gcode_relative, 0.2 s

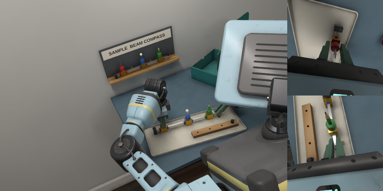R 576 -138 30, 12 63 -77, 98 -18 1, 7. L 623 122 56, 0 -2 -100, 98 -20 1, 29. Base. Camera -177 389 898, 76 -20 -62, -38 -91 -17

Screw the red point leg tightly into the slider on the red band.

T1 G91 G1 X0.0 Y0.0 Z0.0 A0.0 B0.0 C0.0 S0.3
T2 G91 G1 X0.0 Y-0.1 Z0.0 A0.4 B0.5 C23.6 S29.2
